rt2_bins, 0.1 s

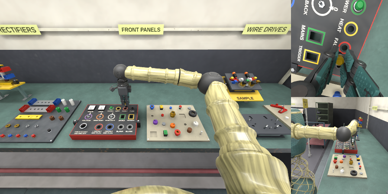R 747 -6 921, -1 0 -100, 98 -21 -1, 16. Base. Head -12 38. Camera 123 -18 1440, 77 -16 -61, -21 -98 0

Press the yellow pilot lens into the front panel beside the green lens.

0 133 140 126 128 128 128 255 128 128 128 128 128
